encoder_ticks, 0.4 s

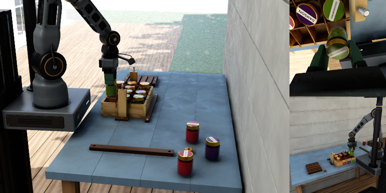R joints -39 1 140 0 39 42, 277 176 962, 0 0 -100, -6 -100 0, 47. Torso joints 513. Base. Camera 562 -1474 1492, -8 94 -34, 100 8 1
1605,2055,3646,2053,2491,2526,47,513,0,0,2048

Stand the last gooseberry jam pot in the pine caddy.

1606,2164,3667,2055,2360,2523,39,513,0,0,2048
